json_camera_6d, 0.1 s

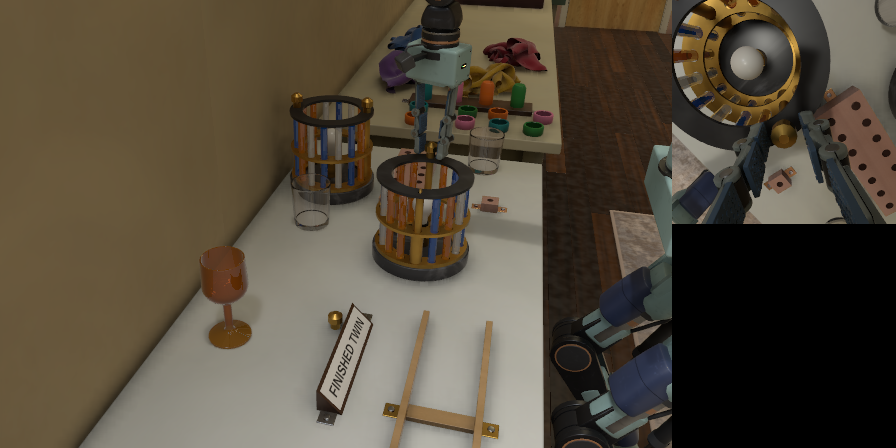R 175 -147 1179, 0 86 51, -81 -30 51, 33. Base. Camera 669, 0 -86 -51
{"arm": {"position": [0.175, -0.147, 1.179], "rotation": [-0.591, 0.409, -0.696, -0.807, -0.301, 0.508], "gripper": 0.033}, "base": [0.000, 0.000, 0.000]}

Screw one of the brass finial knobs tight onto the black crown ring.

{"arm": {"position": [0.174, -0.147, 1.179], "rotation": [-0.580, 0.413, -0.702, -0.815, -0.295, 0.499], "gripper": 0.033}, "base": [0.000, 0.000, 0.000]}
